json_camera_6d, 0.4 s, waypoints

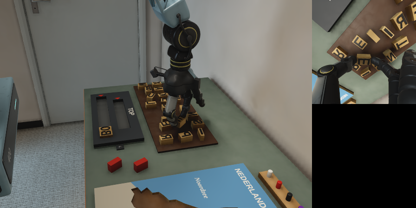R 76 40 887, 3 85 53, 55 -46 70, 36, tips 0 -31 175, 30 111 168, 0 29 178, -30 109 170. Camera 536, 1 -87 -50
{"arm": {"position": [0.076, 0.040, 0.887], "rotation": [-0.831, -0.277, 0.482, 0.555, -0.456, 0.696], "gripper": 0.036, "thumb": [0.000, -0.031, 0.175], "index": [0.030, 0.111, 0.168], "middle": [0.000, 0.029, 0.178], "ring": [-0.030, 0.109, 0.170]}}

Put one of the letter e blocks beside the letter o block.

{"arm": {"position": [0.018, 0.035, 0.888], "rotation": [-0.996, -0.045, 0.076, 0.088, -0.550, 0.830], "gripper": 0.022, "thumb": [0.000, -0.028, 0.175], "index": [0.030, 0.114, 0.165], "middle": [0.000, 0.023, 0.177], "ring": [-0.030, 0.114, 0.165]}}
